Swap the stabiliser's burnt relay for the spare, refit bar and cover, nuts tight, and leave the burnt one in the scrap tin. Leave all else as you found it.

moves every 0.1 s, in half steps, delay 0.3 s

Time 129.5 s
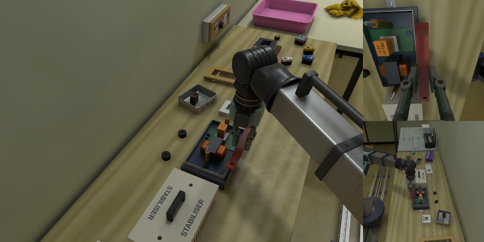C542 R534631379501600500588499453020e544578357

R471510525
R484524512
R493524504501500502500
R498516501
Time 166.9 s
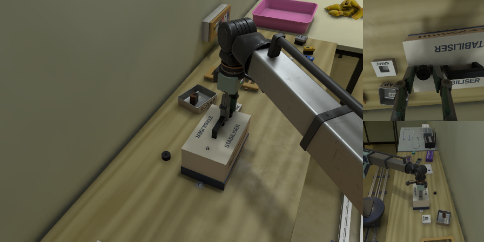C542 R530629406500600500455500410037e540576383

R500500500500360500500
R500500500500360500500
R500500500500360500500
R500500500500360500500
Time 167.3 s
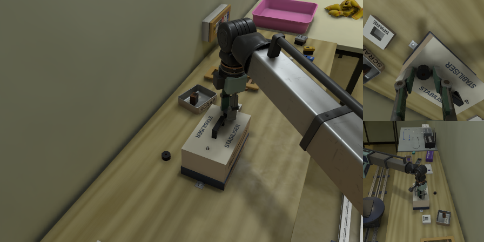C542 R530629406500600500535500406037e540576383

R500500500500358500500
R500500500500366500500
R500500500500404500500
hold
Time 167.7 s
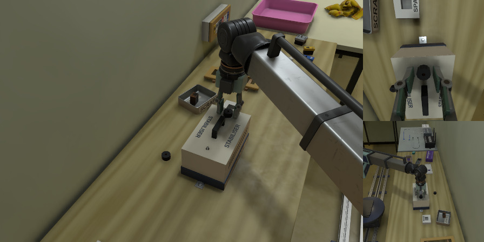C542 R530629406500600500592500461037e540576383

R500500500500482500500
R500500500500496500463
hold
hold
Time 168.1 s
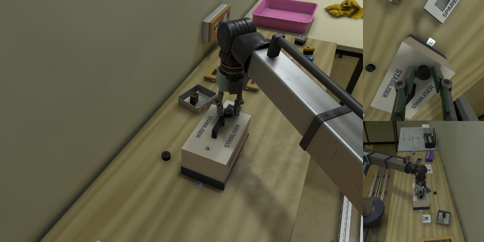C542 R530629406500600500599500512037e540576383

hold
hold
hold
R500500500500508500500
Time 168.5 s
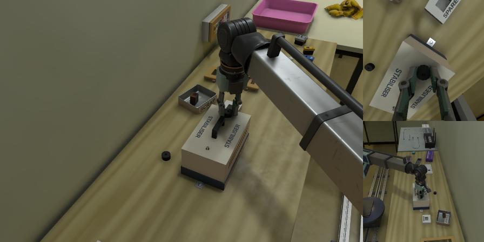C542 R530629406500600500599500513026e540576383

R500500500500546500500
R500500500500590500500
R500500500500624500500
R500500500500636500500
R500500500500640500500
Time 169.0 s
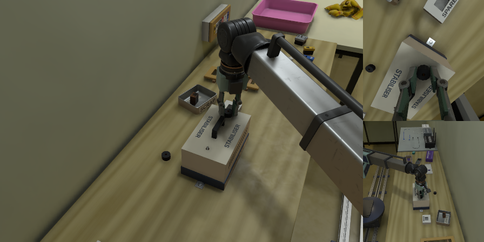C542 R530629406500600500600500507025e539576383

R500500500500640500500
R500500500500642500500
R500500500500642500500
R500500500500642500500
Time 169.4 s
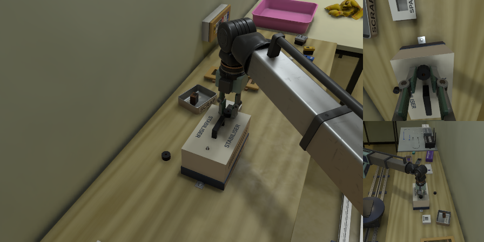C542 R530629406500600500578500437025e540576383

R500500500500642500500
R500500500500642500500
R500500500500640500500
R500500500500640500500
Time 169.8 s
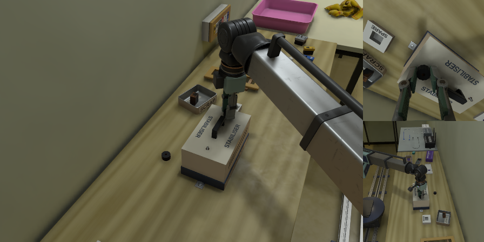C542 R530629406500600500507500400025e540576383

R500500500500640500500
R500500500500642500500
R500500500500642500500
R500500500500642500500
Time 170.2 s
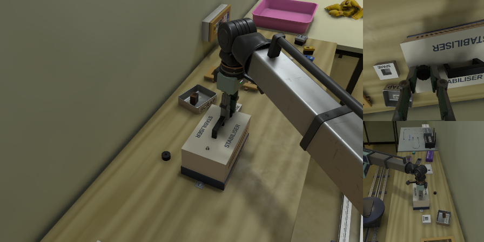C542 R530629406500600500432500427025e540576383

R500500500500642500500
R500500500500642500500
R500500500500642500500
R500500500500642500500
